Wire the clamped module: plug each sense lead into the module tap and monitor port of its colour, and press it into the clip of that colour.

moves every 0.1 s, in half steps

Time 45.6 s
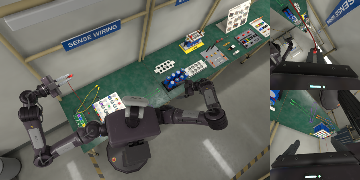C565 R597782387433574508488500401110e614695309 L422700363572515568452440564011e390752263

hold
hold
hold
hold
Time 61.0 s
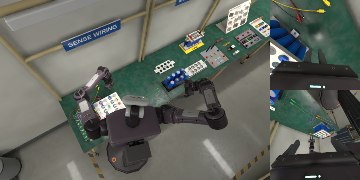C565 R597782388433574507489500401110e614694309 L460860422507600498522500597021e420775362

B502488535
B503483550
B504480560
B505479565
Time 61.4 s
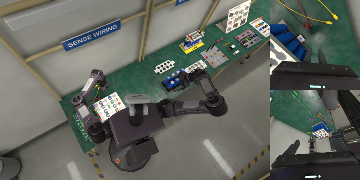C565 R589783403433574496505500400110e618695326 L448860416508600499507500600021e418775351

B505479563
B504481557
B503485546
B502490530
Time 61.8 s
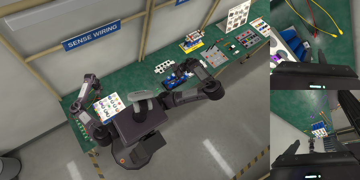C565 R578783418434574486521500402110e619694347 L437860408508600501491500600021e418775338

B501496513
L500498496
hold
hold
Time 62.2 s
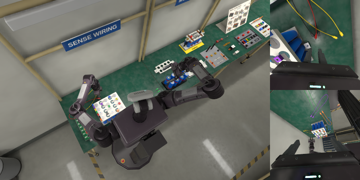C565 R577782418435574485522500403110e618694350 L436860407508600501490500599021e418775336

hold
hold
hold
hold
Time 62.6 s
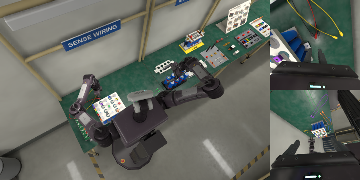C565 R577783419434574485522500403110e618694350 L436860407508600501490500599021e418775336

hold
L499490497
L503490499e500488507
L504530500e507488514
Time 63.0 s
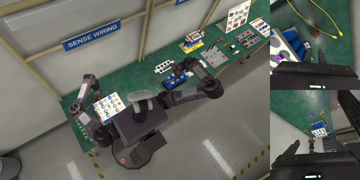C565 R577783419434574485522500403110e618695350 L437860408508600501490500599021e418774337

L506576499e521506519
L503588499502502501500e530526520
L501580498e532532516
L501560498e530528510
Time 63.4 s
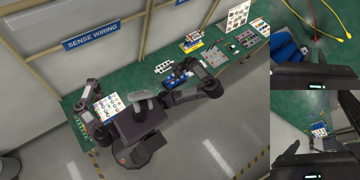C565 R577783419434574485522500403110e618694350 L437876408507600501491500600021e423778340

L501540498e523522508
L500518496
L499504494
hold
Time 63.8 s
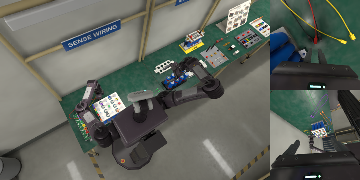C565 R577783419434574485522500403110e618695350 L438882408507600501491499600021e425781340

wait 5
L498498496
hold
hold
hold
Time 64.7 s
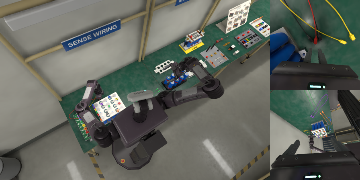C565 R577783419434574485522500403110e618695350 L437882408507600501490499600021e425781340

L501514498499498502500
L501530498
L501536498
L499530497
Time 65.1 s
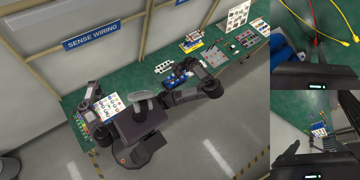C565 R577783419434574485522500403110e618695350 L437887408506600501490500599021e429783342

L500524496
L498520496500498500479
L499510497
hold
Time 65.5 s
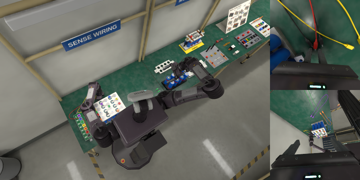C565 R577783419435574485522500403110e618695350 L437892408506600500489500599021e432785343

hold
hold
hold
L501496498
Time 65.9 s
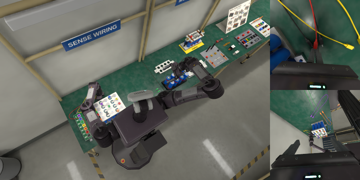C565 R577783419434574485522500403110e618695350 L437891408506600500489500599004e432785343

L507480500500498500500
L513466506500494500500
L517472518500482500500
L526488529501468498500
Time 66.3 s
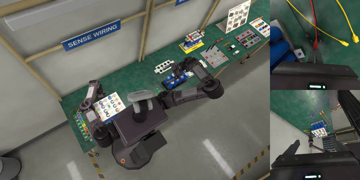C565 R577782418435574485522500403110e618695350 L440887411507600501479500598004e432783344

L533496538500460500500
L532498542500458500500
L526498533502466501500
L517498521502476501500
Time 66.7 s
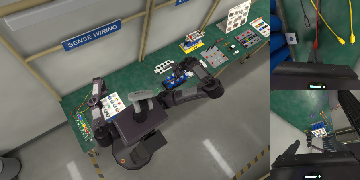C565 R577783419434574485522500403110e618695350 L447887420506600503453500588004e444783351

L511494516502482501500
L510492518503484499500
L513500513502484501500e549490517
L516508508500484500500
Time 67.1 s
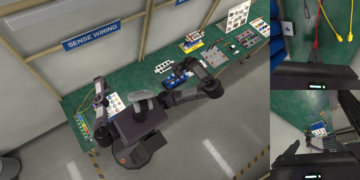C565 R577783419434574485522500403110e618694350 L449886425505600505443498582004e455781356

L514518500496484500500
L508524498498490499500
L499520497500496500517
L498510496
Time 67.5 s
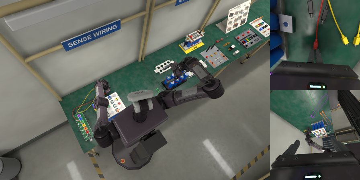C565 R577783419435574485522500403110e618694350 L451892425505600504438501578004e455784354

hold
hold
hold
hold
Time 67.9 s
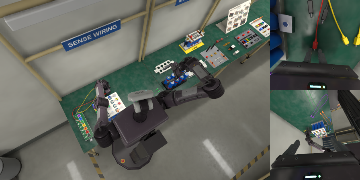C565 R577783419434574485522500403110e618694350 L451892425505600504438500578021e455784354

L498484499503500499500e491504496
L498462499e471512486
L497454493504500493500e450526467
L495466485512500482500e434538448
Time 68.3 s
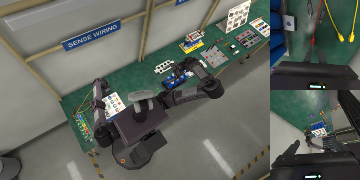C565 R577783419434574485522500403110e618695350 L450885425509599507438500578021e449788350

L489480481521500471500e433542435
L486484481527500465500
L486484484528500464500
L487486487526500467500
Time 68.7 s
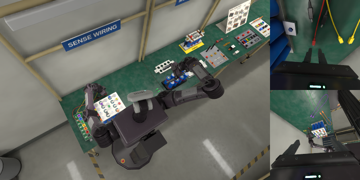C565 R577782418435574485522500403110e618694350 L447882422533591526438500578021e435797334

L489488491520500473500
L491490492515500481500
L494494494510500488500
hold
